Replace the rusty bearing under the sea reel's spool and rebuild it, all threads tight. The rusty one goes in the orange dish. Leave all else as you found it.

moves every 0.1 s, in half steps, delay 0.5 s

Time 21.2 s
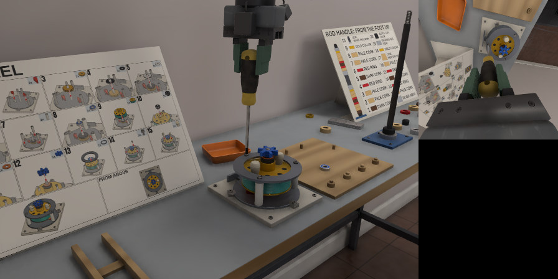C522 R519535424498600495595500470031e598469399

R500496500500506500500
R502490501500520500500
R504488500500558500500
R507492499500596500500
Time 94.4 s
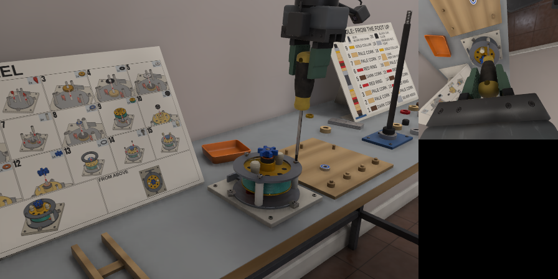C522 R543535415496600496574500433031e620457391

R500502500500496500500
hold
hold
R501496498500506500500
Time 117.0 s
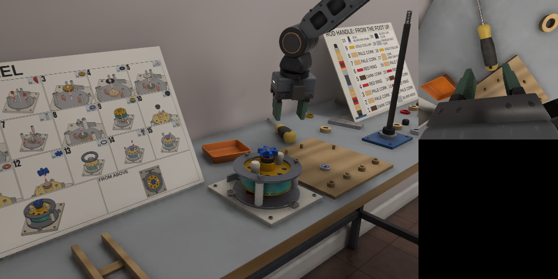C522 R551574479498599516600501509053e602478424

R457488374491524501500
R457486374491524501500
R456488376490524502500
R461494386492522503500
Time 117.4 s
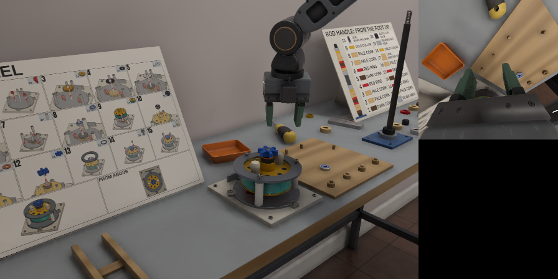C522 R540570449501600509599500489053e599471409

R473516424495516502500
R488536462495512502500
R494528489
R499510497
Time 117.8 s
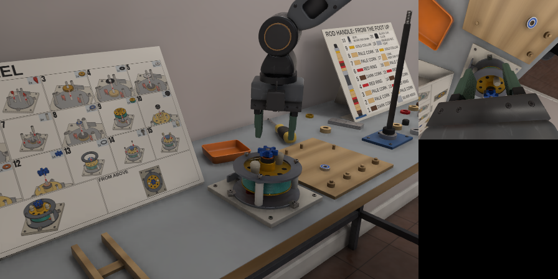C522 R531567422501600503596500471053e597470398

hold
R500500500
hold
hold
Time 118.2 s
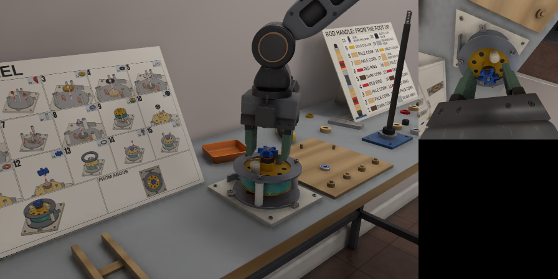C522 R527572411500600500593500462053e594471395

hold
R500510500
R501522498
R501524498
R500518500
R500510500
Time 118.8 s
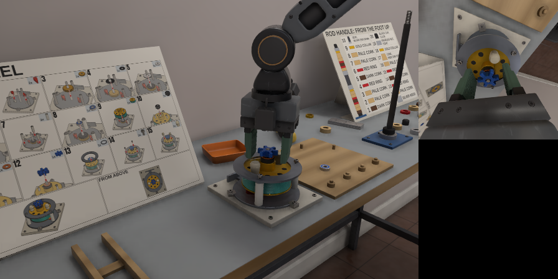C522 R527572411500600500593500462053e594471395

R500504500500500500511
hold
hold
R500500500
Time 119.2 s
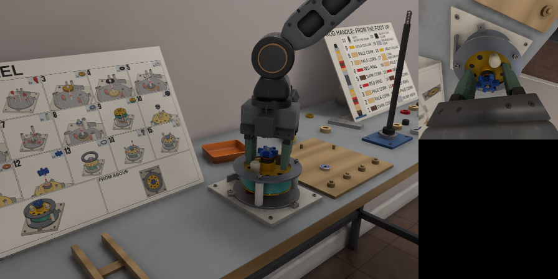C522 R527575411500600500593500462053e592473395

hold
hold
hold
R500498500
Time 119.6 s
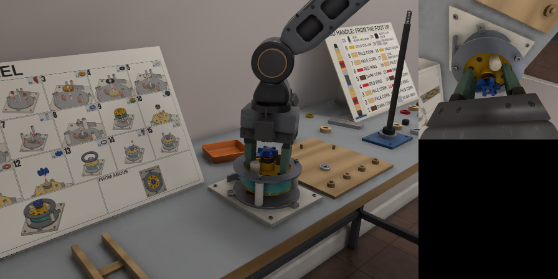C522 R527577411500600500593500462056e591473395

R500494500
R500490500
R500488500
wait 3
R498474499
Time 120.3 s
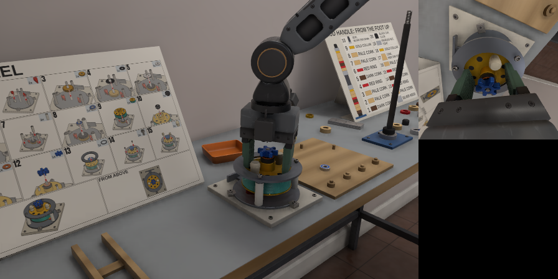C522 R527576411500600500593500462061e592473395

R492450494500496500500
R465444475500492500500
R434456455500488500500
R409476438501488498500
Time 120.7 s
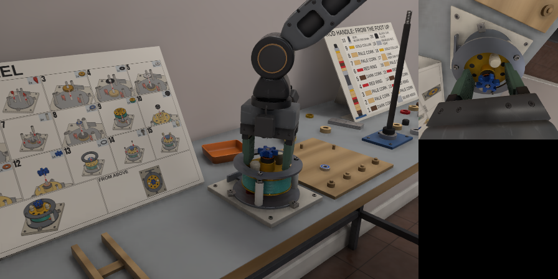C522 R527575411500600500593500462061e592473395

R398494432498488499500
R395514430498486499500
R403530436500486500500
R434552455499488502500
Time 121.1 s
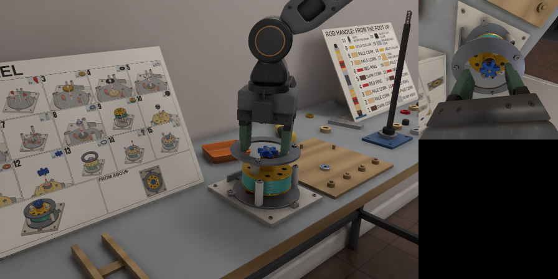C522 R524566408499600500594501465061e594471393

R468566478499490502500
R488558493
R496542498
R502530501
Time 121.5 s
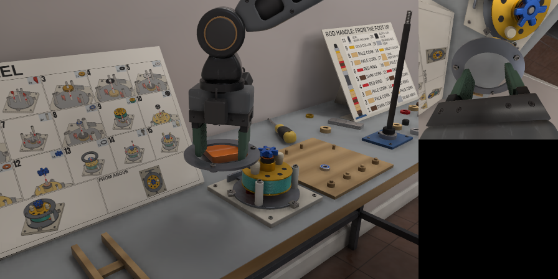C522 R500565393501600500597499476061e577489387

R502530501
R499530502
R499530502
R502528501
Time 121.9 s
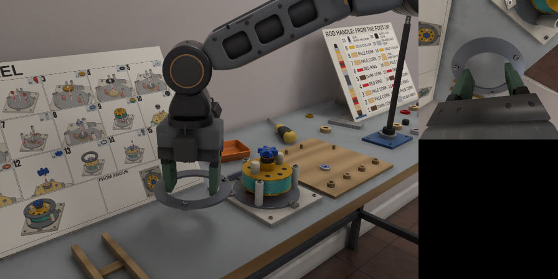C522 R493576388501600500598499482061e572497385

R500528500
R500530500
R500528500
R500516500
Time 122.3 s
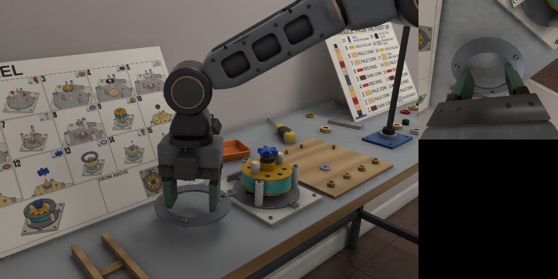C522 R493584388500600500598500481061e570501385

hold
hold
R502502501500500500490
R502502501500500500490
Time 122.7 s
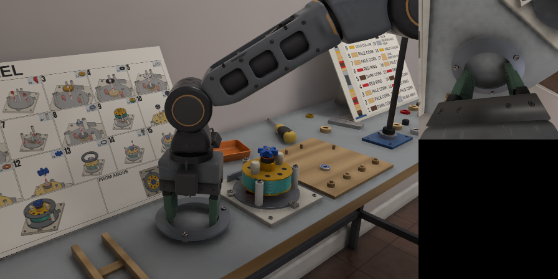C522 R493591388500600500598500481061e569504385

R502502501500500500490
hold
R500502500
hold
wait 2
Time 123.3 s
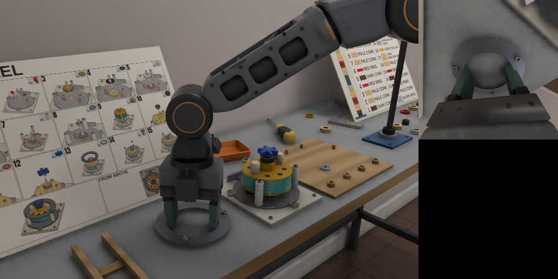C522 R493592388500600500598500481061e569504385

R500470500
R500442500500504500494
R504434502500528500500
R505442504501554498500
R511454509501578498500
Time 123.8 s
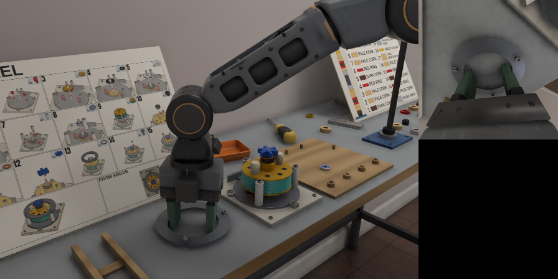C522 R493592388500600500598500481051e569504385

R521466513500594500500
R529474519500600500500
R534478523498600499500
R535482525498600499500
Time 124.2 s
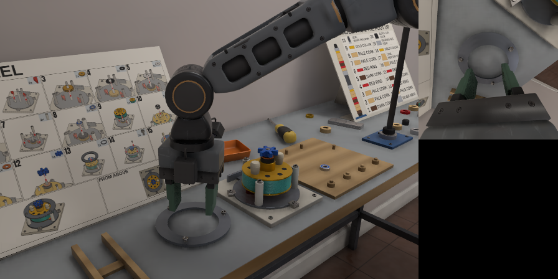C522 R493582388500600500596500473045e571499385

R535482525500600500500
R538482524500602500500
R538482524500602500500
R537480526499600497500
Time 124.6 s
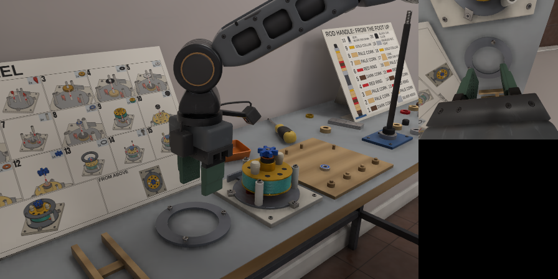C522 R497574391500600500559500419045e575491386

R537480526499600497500
R538482524500602500500
R538482524500602500500
R536482524500600500500
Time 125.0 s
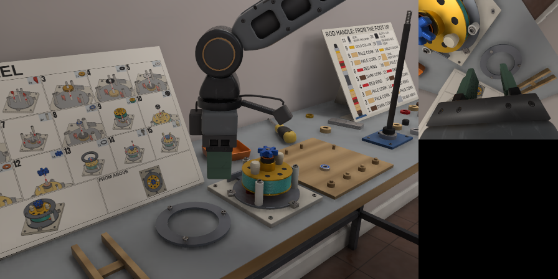C522 R505570396500600500487500401045e581483389

R535482525500600500500
R537482526498600499500
R536482524498600499500
R532490522501600498500
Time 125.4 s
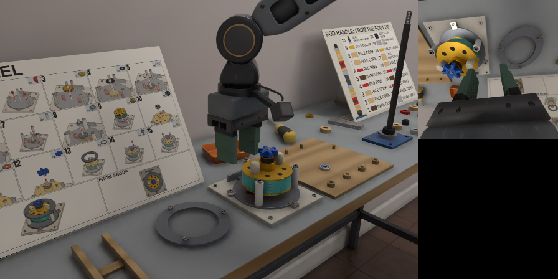C522 R513566402500600500422500438045e587476391

R525500517501598498500
R515518511500578500500
R507528505500554500500
R502520501500528500500
